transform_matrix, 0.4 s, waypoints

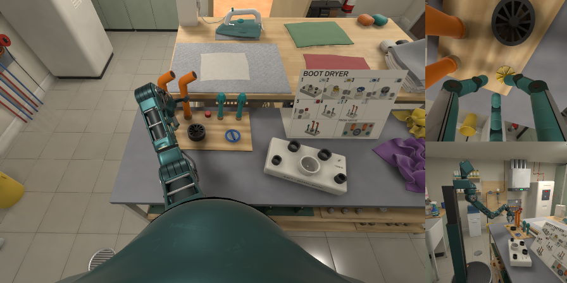R 603 191 895, 1 1 -100, -99 15 0, 34, tips 0 -26 153, 22 13 153, -22 13 153. Base. Camera 100 1 1535, 55 0 -84, 1 -100 0
matrix: -0.146 -0.989 0.006 0.603 -0.989 0.146 0.007 0.191 -0.008 -0.005 -1.000 0.895; gripper: 0.034; thumb: 0.000 -0.026 0.153; index: 0.022 0.013 0.153; middle: -0.022 0.013 0.153
base: 0.000 0.000 0.000

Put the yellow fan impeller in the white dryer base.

matrix: -0.146 -0.989 -0.002 0.573 -0.989 0.146 0.004 0.195 -0.004 0.003 -1.000 0.878; gripper: 0.035; index: 0.023 0.013 0.153; middle: -0.023 0.013 0.153
